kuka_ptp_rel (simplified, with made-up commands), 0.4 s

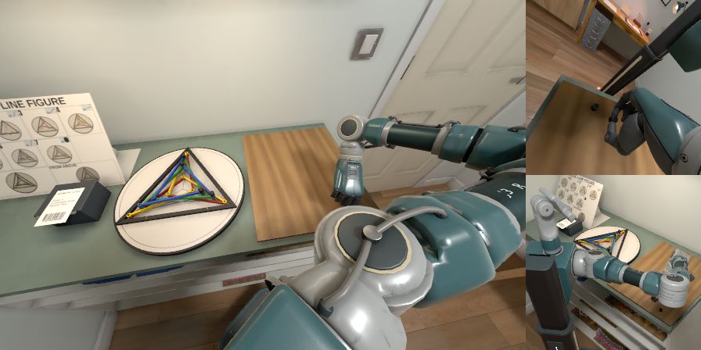R joints 75 120 -96 117 116 -98 -136, 124 -434 37, -3 4 -100, -63 77 5, 3, tips 18 33 107, 19 58 108, 6 44 65, -10 41 58, -21 41 53. Torso joints 623. Base. Head -45 51. Camera 103 -59 519, 44 -44 -78, -71 -71 0

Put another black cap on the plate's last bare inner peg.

PTP_REL {A1 0.06, A2 -0.82, A3 0.88, A4 0.75, A5 0.72, A6 -0.02, A7 1.78}
GRIP(0.0)
SET_middle({middle_x 0.0, middle_y 1.0, middle_z -1.5})
SET_ring({ring_x -0.9, ring_y 1.2, ring_z -1.0})
SET_little({little_x -0.7, little_y 1.1, little_z -2.4})
